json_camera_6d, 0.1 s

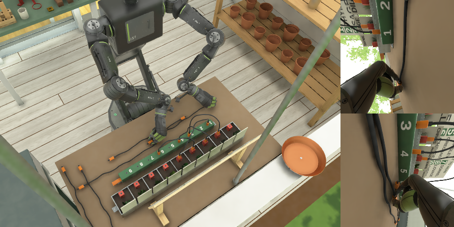R -98 144 1552, -66 71 26, 57 69 -45, 1, tips 15 35 124, 17 58 126, 6 43 72, -10 40 63, -21 39 57. L 245 -64 1693, 69 3 73, -47 -75 47, 2, tips 14 -34 125, 15 -59 127, 7 -44 74, -10 -40 66, -22 -39 59. Base. Camera 2206, 3 -53 -85
{"right": {"position": [-0.098, 0.144, 1.552], "rotation": [0.496, 0.148, 0.855, 0.569, 0.689, -0.449], "gripper": 0.001, "thumb": [0.015, 0.035, 0.124], "index": [0.017, 0.058, 0.126], "middle": [0.006, 0.043, 0.072], "ring": [-0.010, 0.040, 0.063], "little": [-0.021, 0.039, 0.057]}, "left": {"position": [0.245, -0.064, 1.693], "rotation": [-0.556, 0.663, 0.502, -0.468, -0.748, 0.470], "gripper": 0.002, "thumb": [0.014, -0.034, 0.125], "index": [0.015, -0.059, 0.127], "middle": [0.007, -0.044, 0.074], "ring": [-0.010, -0.040, 0.066], "little": [-0.022, -0.039, 0.059]}, "base": [0.000, 0.000, 0.000]}

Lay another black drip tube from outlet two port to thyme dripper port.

{"right": {"position": [-0.098, 0.144, 1.556], "rotation": [0.491, 0.140, 0.860, 0.572, 0.693, -0.439], "gripper": 0.000, "thumb": [0.017, 0.053, 0.118], "index": [0.019, 0.040, 0.118], "middle": [0.006, 0.043, 0.069], "ring": [-0.010, 0.040, 0.061], "little": [-0.020, 0.040, 0.055]}, "left": {"position": [0.245, -0.064, 1.696], "rotation": [-0.560, 0.659, 0.502, -0.469, -0.752, 0.463], "gripper": 0.000, "thumb": [0.017, -0.053, 0.117], "index": [0.019, -0.037, 0.117], "middle": [0.007, -0.044, 0.071], "ring": [-0.010, -0.040, 0.063], "little": [-0.021, -0.039, 0.057]}, "base": [0.000, 0.000, 0.000]}
